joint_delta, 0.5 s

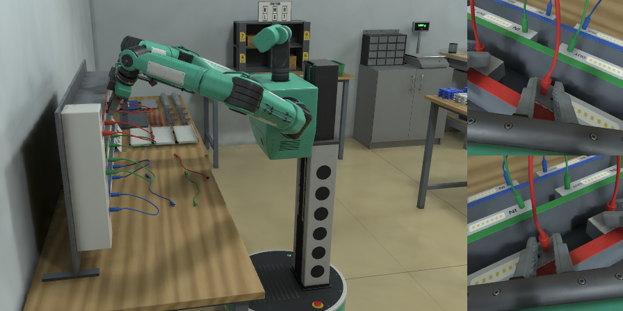R joints 113 0 -87 59 -83 75 -114, 714 144 418, 40 33 -85, -2 93 36, 21. L joints 125 45 -106 81 -65 70 -141, 714 261 420, 42 -35 -84, 0 92 -38, 23. Torso joints 563. Base. Camera 624 1912 822, -18 -92 -33, -98 19 0

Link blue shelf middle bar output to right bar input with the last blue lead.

R503505501512501503507502 L505502501502503512502501
